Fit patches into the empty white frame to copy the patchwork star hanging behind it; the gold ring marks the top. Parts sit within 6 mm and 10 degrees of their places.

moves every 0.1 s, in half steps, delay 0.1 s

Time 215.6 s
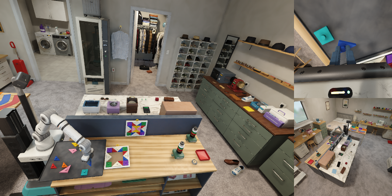C532 R412793428506600499522500598014e329697461

R610500526497544499500
R610500526497544499500
R608502527497544499500
R608504527499546496500
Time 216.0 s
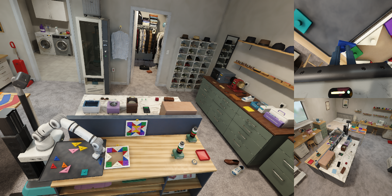C532 R434793433505600496550501586014e345710462

R601510525499548496500
R586516520499548496500
R562520513499546496500
R537520508498538494500
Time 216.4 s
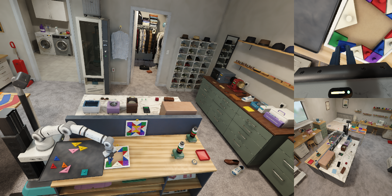C532 R454795438504600493576501565014e360731463

R518516504499526496500
R505508502499512498500
hold
hold
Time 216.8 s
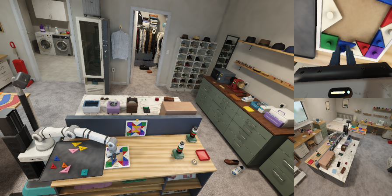C532 R459799439505600492587500549014e365739464

hold
R500508500499502498500
R501518502
R501522502
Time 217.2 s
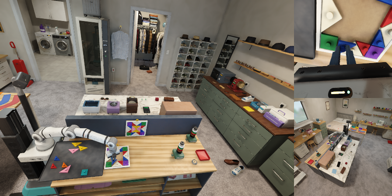C532 R459799439505600491587500549014e365739464

R500522500497500499500
R499520496
R498516494
R499512492
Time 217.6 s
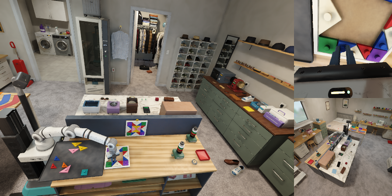C532 R459803439506599490588500548014e364738464

R500508494
R499502498
hold
hold
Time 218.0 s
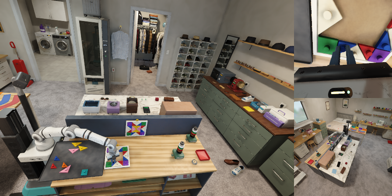C532 R459805438506599490588500548014e364739464

hold
R500500500500500500513
hold
hold
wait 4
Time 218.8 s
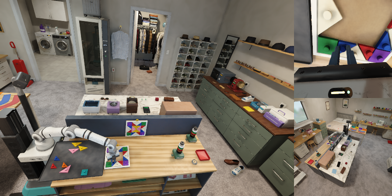C532 R459806438506599490588500548021e364739464

hold
R499492498
R499478496
R488462496501502502500
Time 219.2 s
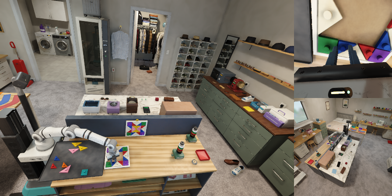C532 R459805438506599490588500548027e364739464

R470452494
R443454491501502502500
R412462487503504501500
R390476485503506501500
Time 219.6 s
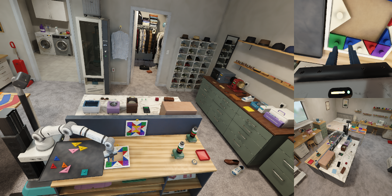C532 R451796436505599491588500547027e360729463

R383488483503508501500
R383496483503508501500
R385500482503508503500
R383500483503508503500
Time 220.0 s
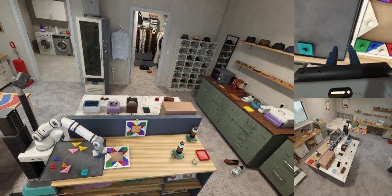C532 R428794433504600492591499542027e343708463

R385500482501508504500
R385500482501510502500
R385500482503512501500
R384500485503512501500
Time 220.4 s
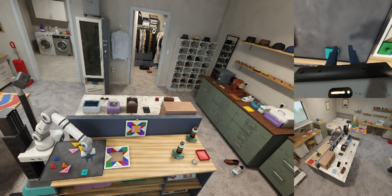C532 R405794430503600493593500536027e327695464

R386498484503512503500
R386498484503514503500
R385500482503514501500
R385500482503516501500
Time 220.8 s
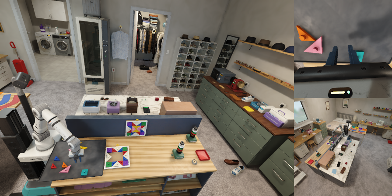C532 R381794427502600495596500528027e311687465

R385500482503518501500
R387500482503520503500
R388498484501520502500
R388502484501522502500
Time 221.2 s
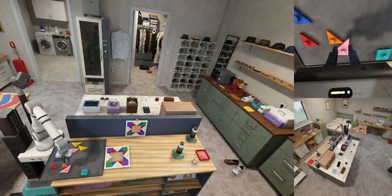C532 R358794424501600497599499515027e296682468

R387508482503526501500
R396518485503524501500
R417526488503520501500
R444532493503514501500
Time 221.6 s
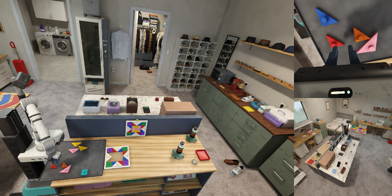C532 R336796421501600498600499499027e284679473

R470532494503508501500
R488524496501504502500
R496512499
R500504500
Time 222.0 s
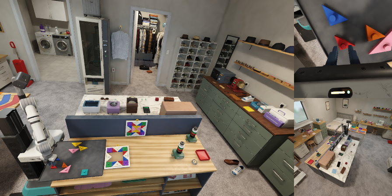C532 R330802420500600500600500493027e284680471

hold
hold
R502514499499498498500
R502528499
R502524499
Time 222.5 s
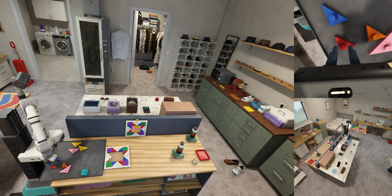C532 R330803420500600499600500494027e285680471

R502510499
hold
hold
R500500500500500500473
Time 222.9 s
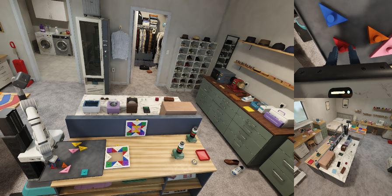C532 R331806420501600499600499494027e287680468

hold
hold
hold
hold
hold
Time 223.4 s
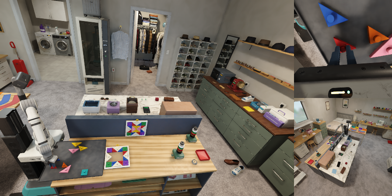C532 R331806420501600499600499494015e287680468

hold
R500498500
R500494500
R498482501
R500470500
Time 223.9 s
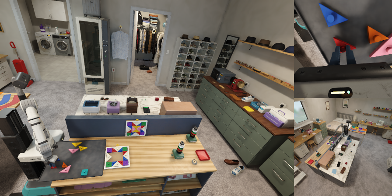C532 R330805420501600499600499494014e287680469

R513454502501490502500
R534446507501478502500
R567454514500464500500
R595468521500454500500
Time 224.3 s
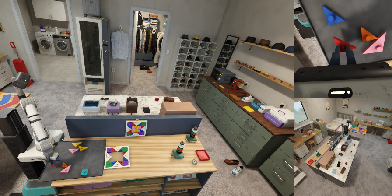C532 R335796421500600499600500504014e284679473

R613484525500448500500
R618494525502448499500
R618498525502450499500
R618500525502452499500
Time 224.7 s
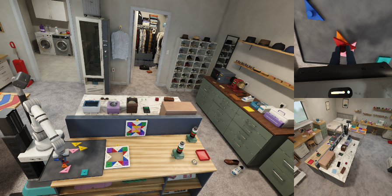C532 R357793425500600500592500538014e292681470

R618502527500454500500
R618502527499456498500
R618500525501458497500
R616500526502460499500
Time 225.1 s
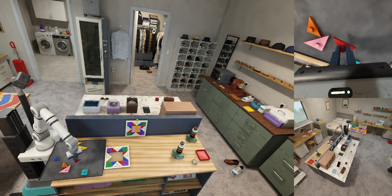C532 R381793430500600499575501566014e307686466

R616500526502460499500
R618502527500462500500
R618500525499464498500
R618500525499464498500
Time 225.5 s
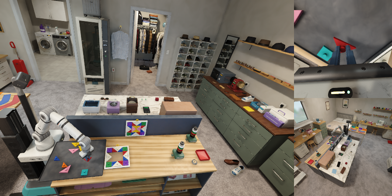C532 R405793435499600500555501584014e324693464

R618500525501464497500
R618500525502466499500
R618504525500466500500
R614506527500466500500
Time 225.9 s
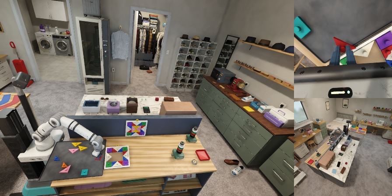C532 R429793440499600500533500595014e341706464

R600512523499468498500
R579516518501472497500
R553522511501478497500
R530522506499482498500
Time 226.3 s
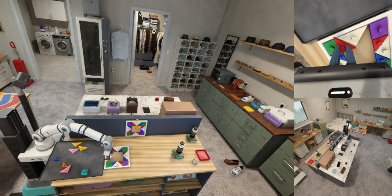C532 R448796444499600500511500599014e356724465

R513514502
hold
hold
hold
hold
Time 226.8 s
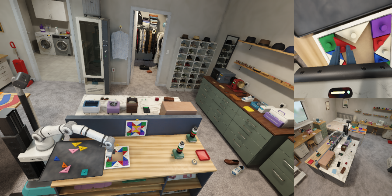C532 R450799445500600500505500600014e360729465

hold
R497500499
hold
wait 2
R501508502502500499500
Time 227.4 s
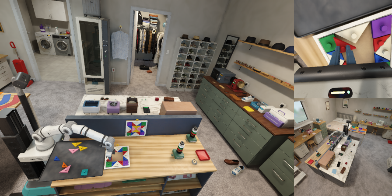C532 R450799445500600500506500600014e360729465

R501518504
R501524504
R501522502
R497520499
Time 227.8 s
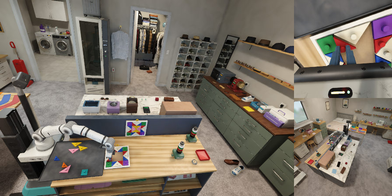C532 R450802445500600500506500600014e360729465

R497516497
R497512497
R497508499
hold
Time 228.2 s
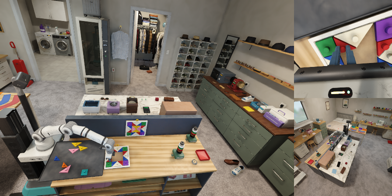C532 R450806445500600500506500600014e360730464

hold
R498500501502498499512
hold
R499500498500500500500
hold
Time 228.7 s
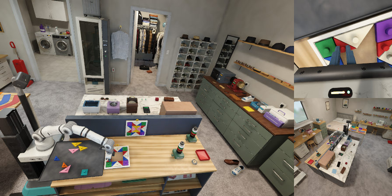C532 R450806445501600501505499600014e360729464

R500498500
hold
R500496500
R499486498
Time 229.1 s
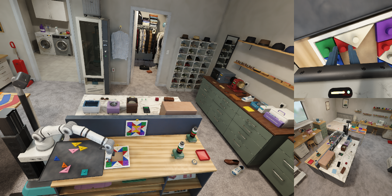C532 R450806445500600501505499600026e360729464

R494472496499502503500
R479454495498508501500
R458448496500512500500
R424454496500518500500
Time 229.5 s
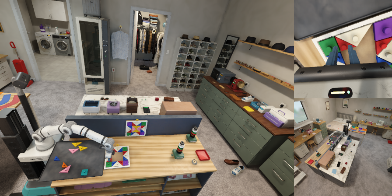C532 R448801444500600500507500600026e358727464

R398470495500522500500
R381484494501524502500
R378490491501526502500
R378498491501528502500
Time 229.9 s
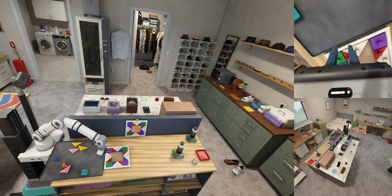C532 R430794444500600500521500598026e343708465

R378500493500528500500
R376500494501528502500
R378498493501528502500
R380500491501528502500
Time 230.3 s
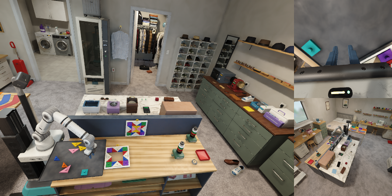C532 R405794442500600501540499592026e325694467

R380500491499530503500
R378500493499530503500
R378498493501532502500
R378498493501534502500
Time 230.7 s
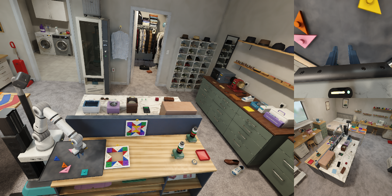C532 R381794441500600501558500581026e307685470

R380500493501536502500
R380500493501536502500
R380500493501538502500
R380504493499542503500
